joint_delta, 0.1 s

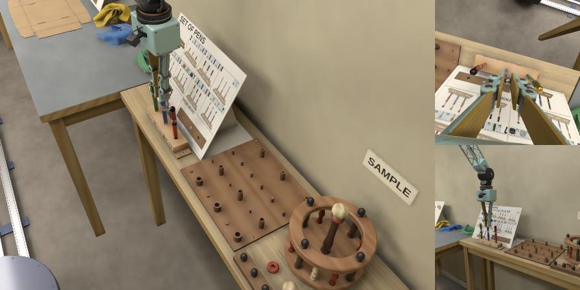R joints 0 36 106 1 39 -9, 766 1 158, -2 1 -100, -13 99 2, 14. Torso joints 144. Camera 453 -895 869, 35 61 -71, 87 -49 0

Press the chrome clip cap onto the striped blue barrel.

R502504494506511551486
